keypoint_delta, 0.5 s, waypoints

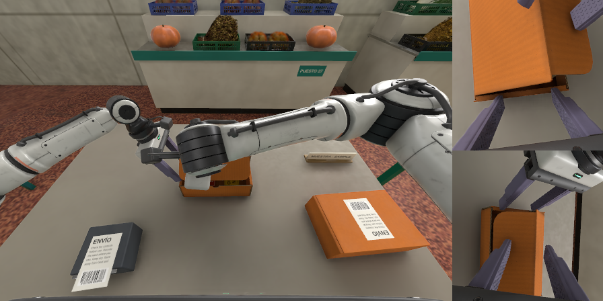R -79 368 294, -18 80 57, 10 -56 82, 56. L -168 466 339, 33 95 1, 2 0 -100, 80. Base. Head 0 48. Camera 555, 0 74 67, 100 0 0

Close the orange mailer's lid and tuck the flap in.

R496533511508501498505502499 L502516499496501506494501497 B500500500
